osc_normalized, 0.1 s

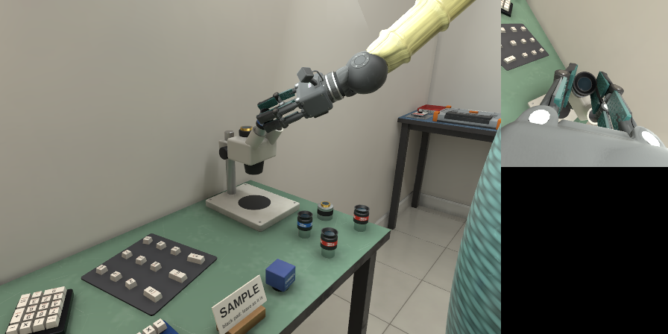R 684 -32 291, 71 56 -43, 70 -57 42, 35. Camera 41 452 465, 78 -52 -35, -56 -83 -2

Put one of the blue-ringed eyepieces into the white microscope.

[0.006, 0.009, 0.005, 0.000, 0.000, 0.000, 0.59]
